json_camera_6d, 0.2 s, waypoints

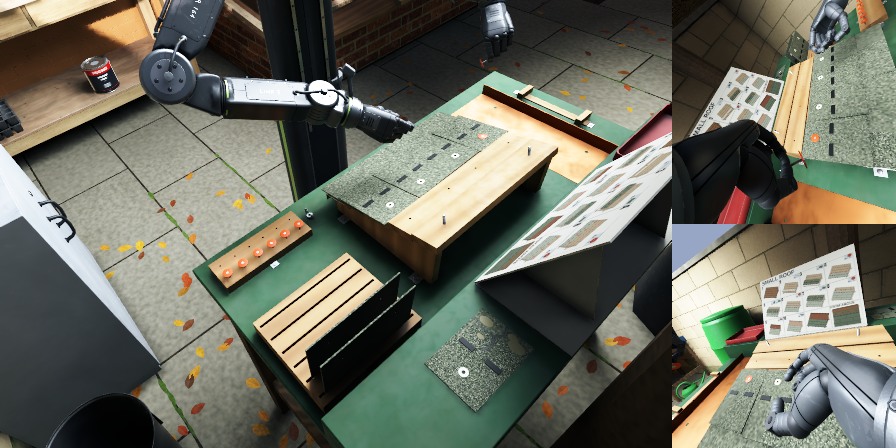R 151 -229 991, 69 -12 72, 65 55 -53, 14, tips 14 20 91, 14 58 92, 5 36 62, -9 34 55, -18 33 50. L 363 -382 1043, 28 67 69, 9 -73 68, 0, tips 16 -32 91, 17 -43 92, 5 -37 53, -8 -36 47, -19 -35 43. Base. Camera 1625, -8 -64 -76
{"right": {"position": [0.151, -0.229, 0.991], "rotation": [0.328, -0.827, -0.457, 0.648, 0.549, -0.528], "gripper": 0.014, "thumb": [0.014, 0.020, 0.091], "index": [0.014, 0.058, 0.092], "middle": [0.005, 0.036, 0.062], "ring": [-0.009, 0.034, 0.055], "little": [-0.018, 0.033, 0.050]}, "left": {"position": [0.363, -0.382, 1.043], "rotation": [-0.957, 0.128, 0.262, 0.087, -0.732, 0.675], "gripper": 0.000, "thumb": [0.016, -0.032, 0.091], "index": [0.017, -0.043, 0.092], "middle": [0.005, -0.037, 0.053], "ring": [-0.008, -0.036, 0.047], "little": [-0.019, -0.035, 0.043]}, "base": [0.000, 0.000, 0.000]}

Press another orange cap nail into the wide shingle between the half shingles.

{"right": {"position": [0.151, -0.229, 0.990], "rotation": [0.326, -0.831, -0.450, 0.648, 0.543, -0.534], "gripper": 0.014, "thumb": [0.014, 0.021, 0.092], "index": [0.014, 0.058, 0.092], "middle": [0.005, 0.036, 0.063], "ring": [-0.009, 0.034, 0.056], "little": [-0.017, 0.033, 0.050]}, "left": {"position": [0.332, -0.357, 1.038], "rotation": [-0.990, 0.122, 0.074, -0.042, -0.746, 0.665], "gripper": 0.000, "thumb": [0.016, -0.037, 0.088], "index": [0.017, -0.038, 0.089], "middle": [0.005, -0.037, 0.055], "ring": [-0.009, -0.036, 0.048], "little": [-0.018, -0.035, 0.044]}, "base": [0.001, 0.000, 0.001]}
